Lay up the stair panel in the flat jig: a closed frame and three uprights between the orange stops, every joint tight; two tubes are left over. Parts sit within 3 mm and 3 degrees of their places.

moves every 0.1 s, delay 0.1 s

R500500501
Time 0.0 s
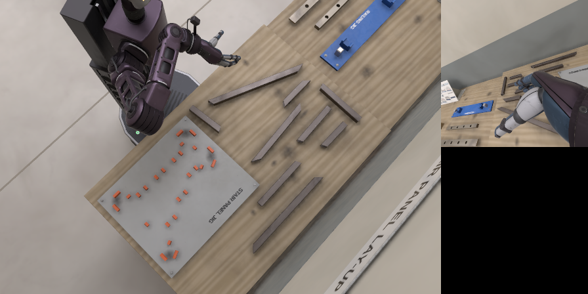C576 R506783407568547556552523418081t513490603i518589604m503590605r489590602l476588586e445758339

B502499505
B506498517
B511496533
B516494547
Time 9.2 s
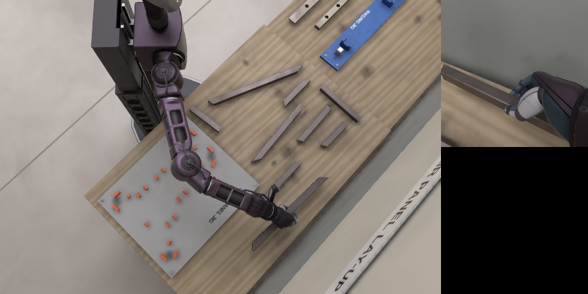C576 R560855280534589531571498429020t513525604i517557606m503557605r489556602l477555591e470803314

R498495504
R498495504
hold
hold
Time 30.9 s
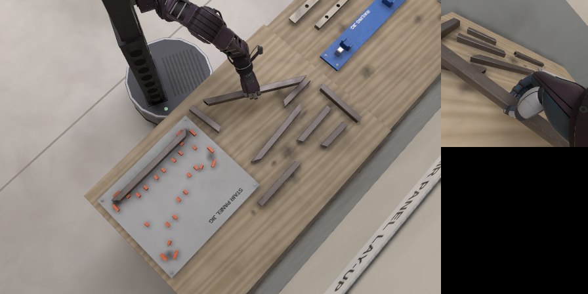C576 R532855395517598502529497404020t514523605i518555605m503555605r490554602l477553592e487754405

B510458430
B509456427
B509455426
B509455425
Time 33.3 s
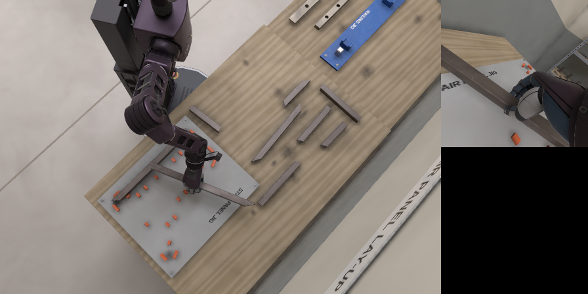C576 R479853304515598492464498407020t513523605i518555605m503555605r489555602l477554592e445754339

R496495495500520500500t499525490r501496498l500498499
R496496495500520500500
R496496495499520500500
R496496495499521500500
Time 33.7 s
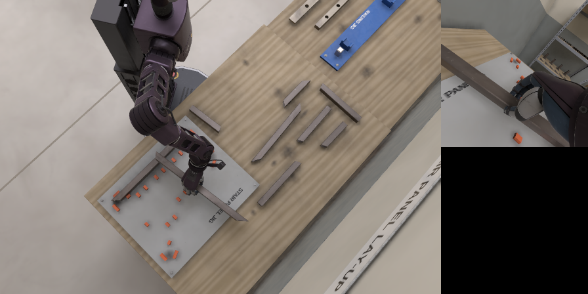C576 R477852302512599488441498420020t513523605i518555605m503555605r490554602l477553592e449754339

R496497495500521500500r500497499l500499500
R496497494500520499500
R496497494500520499500
R496497494500520500500
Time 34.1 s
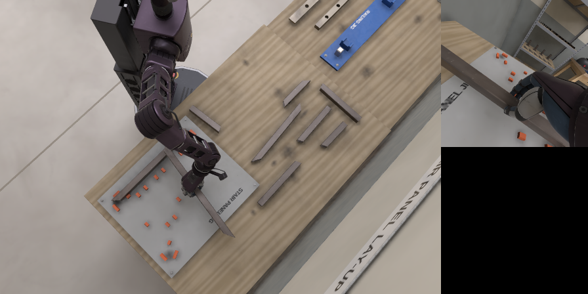C576 R476852299509598485423498437020t513523605i518555605m503555605r490555602l477554592e452757337

R496497495500520500500e511507497
R496497495499520500500e513506498
R496497495499520500500e511508496
R496498495500521500500e508510495
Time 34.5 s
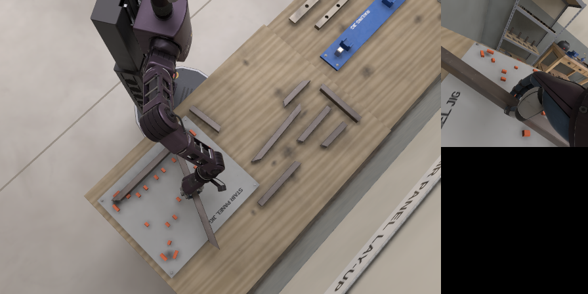C576 R474852296505598483408498461020t512523604i518555605m503555605r490555602l476554592e455759336

R496499494500520500500e513509497
R495499494500520500500e518507500
R496499494499520500500e515509498
R496499495499521499500e514510497
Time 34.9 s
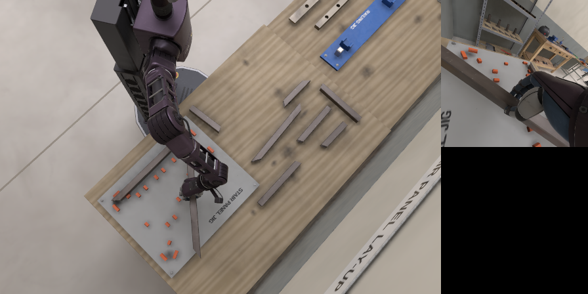C576 R472853293499598482400498491020t512523604i518555605m503555605r490555602l476554592e461763335

R495501495500521499500e513512496
R496502494500520500500e515514496
R496505495500517500500e515517495
R497508496499515500500e510518494
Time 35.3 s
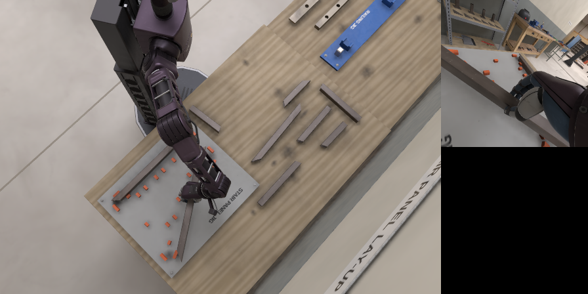C576 R470854290495598483402498520020t512523604i518555605m503555605r490555602l476554592e466767334

R497509498499510500500e505516494
R498508500e503512495
R499504501500501499500
hold
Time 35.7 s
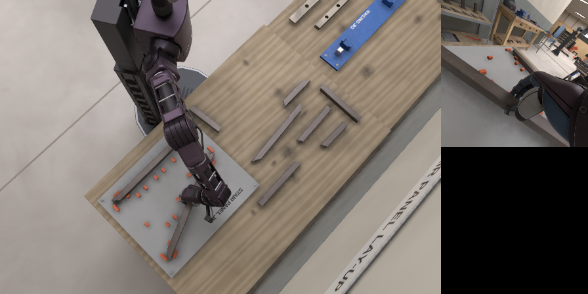C576 R470859288492598484406498534020t512523604i518555605m503555605r490555602l476554592e469773332

hold
hold
R499497502
hold
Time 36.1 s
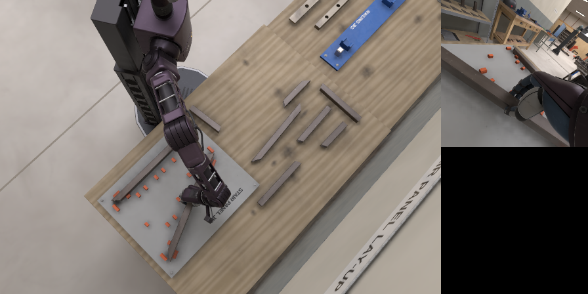C576 R470860288493598484406499534020t512523604i518555605m503555605r490555602l476554592e469773332

R499496503
R499496503
hold
Rr500497499l501498499
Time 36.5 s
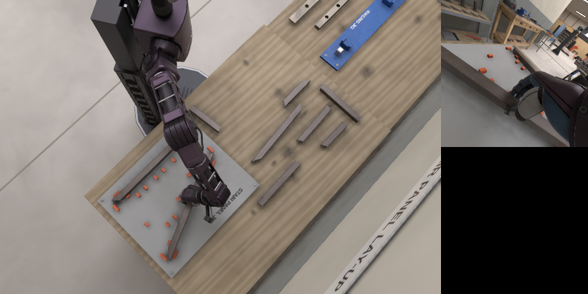C576 R469860289493598484406499534020t512523604i518555605m503555605r490555602l476554592e469773332

hold
hold
R500497502499501500500
R500499501l501500500
R500500501499501500500
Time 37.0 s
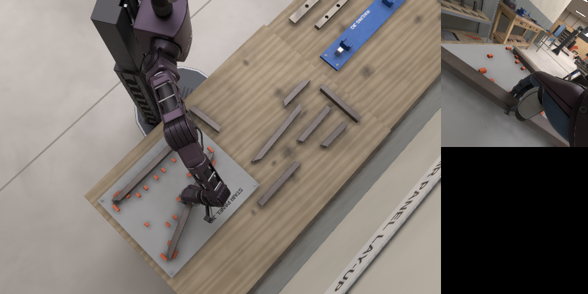C576 R469860289493598484406499534020t512523604i518555605m503555605r490555602l477554591e469773332

R500501501
R500502501499501499500
R499502501
R499502502t501525491l499499500
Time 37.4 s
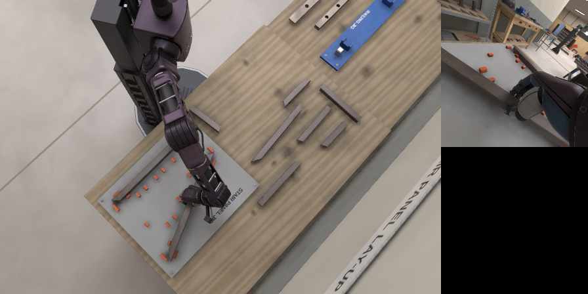C576 R470861288492598483406499535020t512523604i518555605m503555605r490555602l478555592e469774331

R499502502500500500500
R500503502
R500503502
R500502502
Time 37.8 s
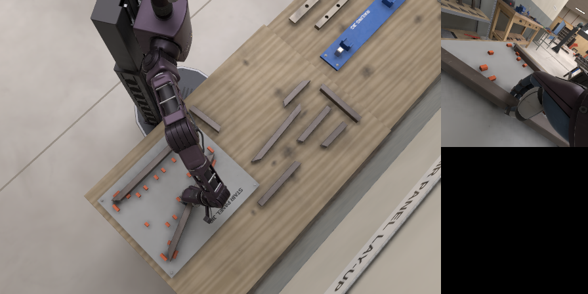C576 R469864288493598483407499536020t512523605i518555605m503555605r490555602l477555592e470776331

R500501502
R499500501
hold
hold
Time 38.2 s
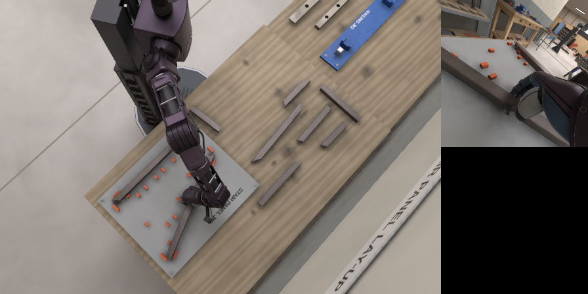C576 R470866288493598483407500536020t512523605i518555605m503555605r490555602l477555592e470777330

R499500501t501520493i499490497m500496498r500498500
R499499501t500507498i500497499m500498499r500499500
Rt500499500i500501500m500501500r500501500l500501500
Rt500497500i501503500m500503500r500503500l500504500
Rt500495500i500505500m500505500r500505500
R500499502t500491499i500510500m500510500r500509500l500511500
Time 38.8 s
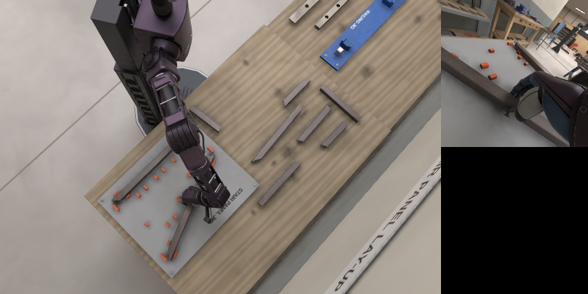C576 R469866288493598483407500536025t512520605i518557605m503557605r489557602l477557592e470778330

Rt500493500i500507500m500507501r500507500
Rt500496500i500504500m500504500
R500498501t501498500i500502500m500502500r500503500l500504500
R500491501l500502500
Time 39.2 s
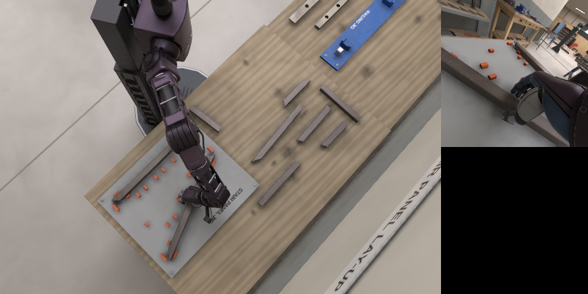C576 R469866288493598483407500536039t512513604i518565605m503565605r489565602l477567592e470777330

R500483502500499500500
R504477505500493500500
R509477508500486500500
R512482511500482501500
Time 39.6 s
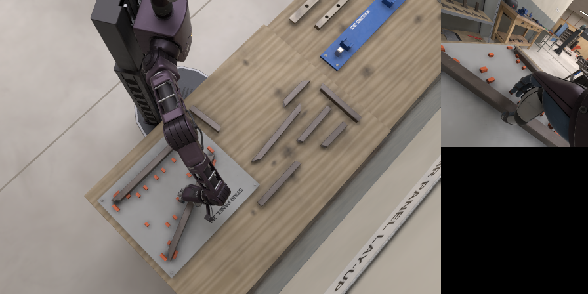C576 R471859289494598482405500530041t513512604i518566605m503566605r489566602l477568592e469773332

R512488512500480501500
R513493512500479500500
R513495512500479500500e497488506
R513496513500479500500e493491503
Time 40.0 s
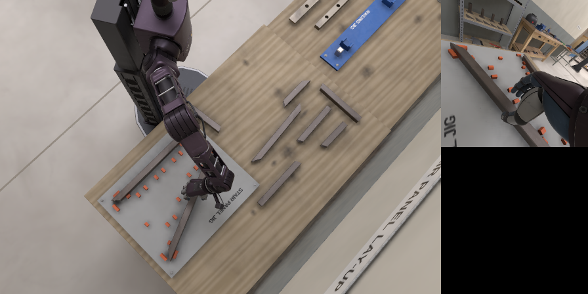C576 R475855293498598481400499507041t513512604i518566605m503566605r489566602l477568592e470764336

R514496513500479500500e490493501
R514497513500479500500e491494500
R514497513500479500500e489496498
R514498513500479500500e492496500
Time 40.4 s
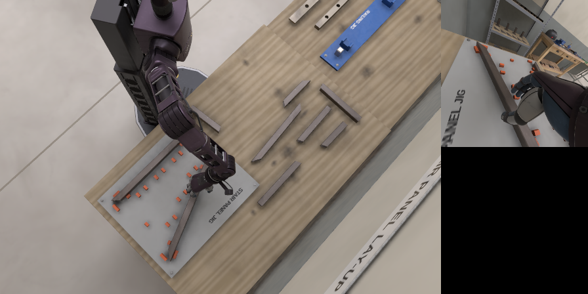C576 R481854297503598482402499478041t513512604i518566605m503566605r489566602l477568592e467761338

R515498513500479500500e492498499
R515498513500479500500e491499498
R515498513500480500500e494498500
R515498514500480500500e496498501
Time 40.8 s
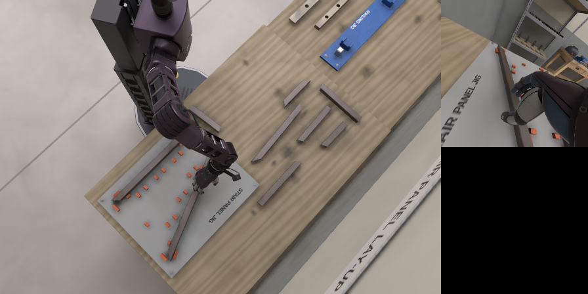C576 R487853303508598484415499448041t513512604i518566605m503566605r489566602l477568592e464759337

R515498514500479500500e491502497
R516498514500479500500e492502497
R516499514500479500500
R517499514500479500500
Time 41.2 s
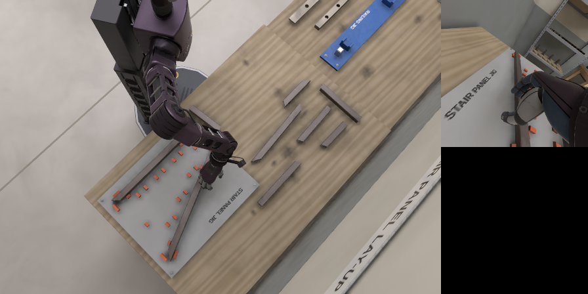C576 R494853308512598487433498426041t513512604i518566605m503566605r489566602l477568592e461759337

R517499515500479500500
R517499516500479500500e498500499
R517499516500479500500e493506494
R518499515500479500500e493506494
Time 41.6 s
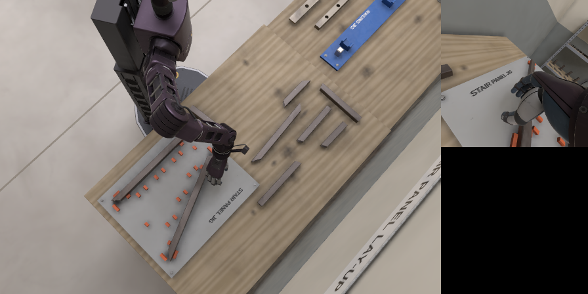C576 R500853313515598490454498411041t513512604i518566605m503566605r489566602l477568592e462758338

R519499515500479500500
R519499517500479500500
R520500517500479500500
R520500517500479500500
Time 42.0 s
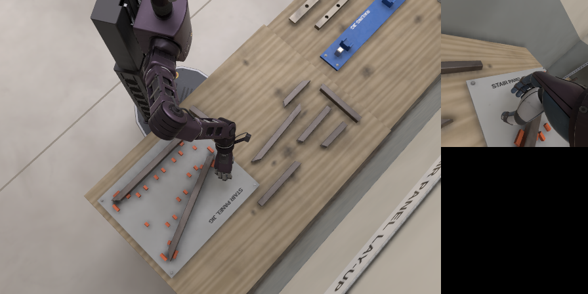C576 R507852319517598494481498402041t513512604i518566605m503566605r489566602l477568592e461759337

R521500517500479500500
R522499519500479500500
R523499520500479500500
R524500520500479500500
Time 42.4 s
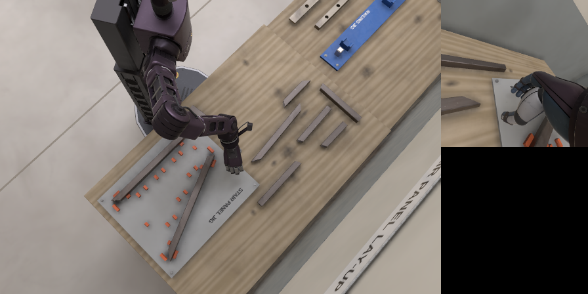C576 R517852327517599500513498401041t513512604i518566605m503566605r489566602l477568592e463760337

R524500520500480500500e503509495
R526500522500480499500e504510495
R528500523500479499500
R530501525500479500500e515505502
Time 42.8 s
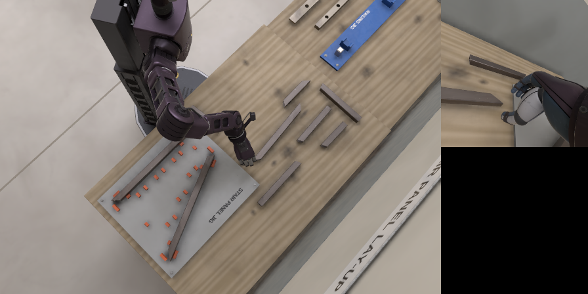C576 R527853335517599505541497409041t513512604i518566605m503566605r489566602l477568592e466762336

R533502528500479500500e516509500
R537503531500479500500e520514499
R541503533500480499500e525514503
R544505536500483499500e532516507
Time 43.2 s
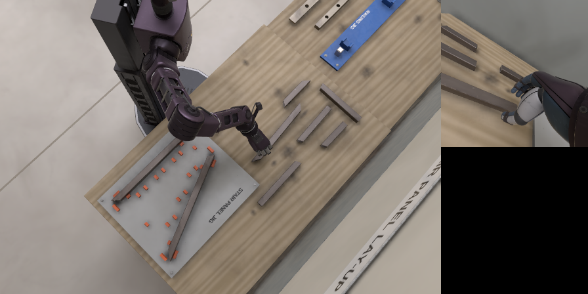C576 R541854346514599509565498424041t513512604i518566605m503566605r489566602l477568592e473765337

R542508535500487499500e534517510
R531511527501492500500e528515509
R518512516
R508508507
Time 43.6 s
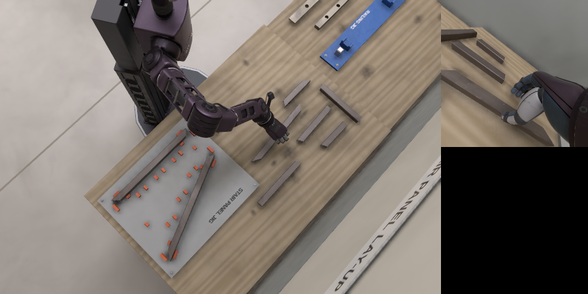C576 R555857358512599511576498435041t513512604i518566605m503566605r489566602l477568592e486770341

R502503503
R500500501500500499500
R499499501
hold
